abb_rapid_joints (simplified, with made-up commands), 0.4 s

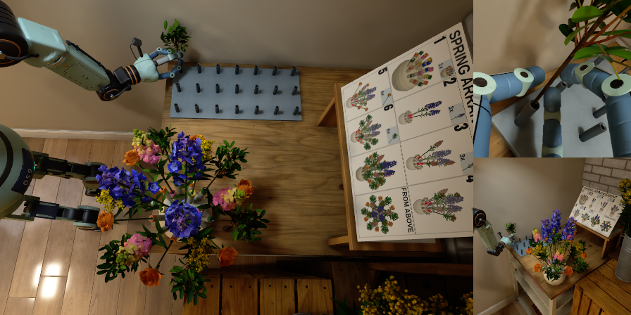R joints -31 42 114 -4 -66 84, 539 373 89, 81 56 -16, 57 -82 3, 17, tips 0 -16 144, 15 8 147, -14 8 147. Torso joints 204. Base. Camera 709 -272 955, 4 32 -95, 100 1 4
MoveAbsJ [-30.9,42.2,114.4,-3.6,-66.2,83.8], v10, fine, tool0;
g_MoveTo 16.8;
Set_thumb [0.0,-16.3,144.1];
Set_index [15.1,8.2,146.8];
Set_middle [-13.6,7.9,146.7];
Set_torso [203.8];
Set_base [0.0,0.0,0.0];

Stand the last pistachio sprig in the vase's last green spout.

MoveAbsJ [-30.5,42.2,114.4,-4.0,-66.2,84.0], v10, fine, tool0;
g_MoveTo 19.5;
Set_thumb [0.0,-18.9,146.6];
Set_index [14.7,9.0,146.8];
Set_middle [-15.0,8.2,146.7];
